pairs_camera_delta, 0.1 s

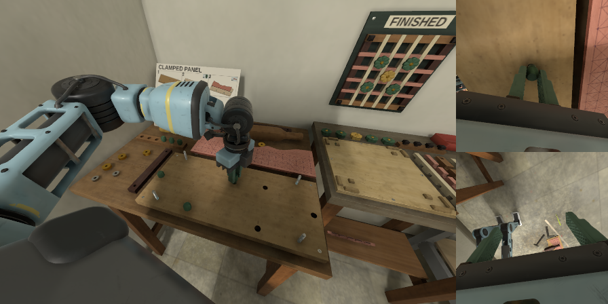R 464 249 130, 0 75 66, 88 31 -35, 110. L 21 76 480, 0 76 65, 65 -49 57, 21. Base. Head 29 41. Camera 1227, 0 -75 -66

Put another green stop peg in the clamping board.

R: position x=+0 y=+0 z=+0 | L: position x=+0 y=+9 z=+7 rotation rx=+0.0 ry=+0.1 rz=+0.0 grip=-21 | base forward=+0 left=+0 turn_left=+0.0
